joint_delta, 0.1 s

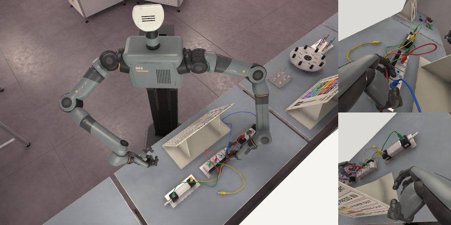R joints 48 54 -70 103 115 -48 48, 424 3 146, -73 63 -27, 60 40 -69, 12, tips 17 27 108, 26 66 109, 6 44 75, -13 40 66. L joints 3 84 -57 73 -14 57 127, 358 414 75, -37 -72 -59, -92 23 31, 13, tips 18 -26 108, 26 -65 109, 6 -44 75, -13 -41 66. Torso joints 810. Base. Camera 893 156 1314, -53 -7 -84, -6 100 -4

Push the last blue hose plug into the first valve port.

R500500500500500500500501t500500500i500500500m500500500r500500500 L519490493460496529504494t500496499i500503499m500500498r500500498 B500500500
